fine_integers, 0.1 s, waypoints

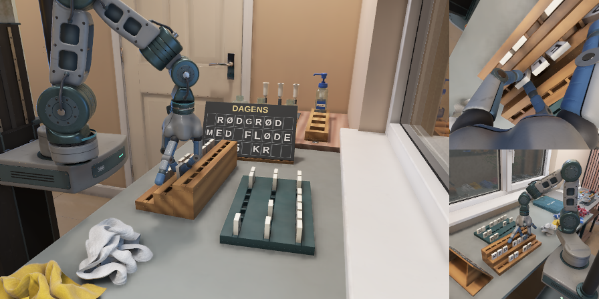R 407 12 91, -7 5 -100, 99 -9 -8, 6, tips 0 -16 160, 126 0 136, 0 9 156, -126 0 136. Base. Camera 718 -806 449, -21 92 -33, 97 23 1
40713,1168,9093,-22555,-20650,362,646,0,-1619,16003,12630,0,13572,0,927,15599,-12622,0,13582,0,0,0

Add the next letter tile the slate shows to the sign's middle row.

40745,1270,9096,-22729,-20840,659,0,0,-1278,15864,12636,0,13565,0,428,15352,-12609,0,13594,1,1,5
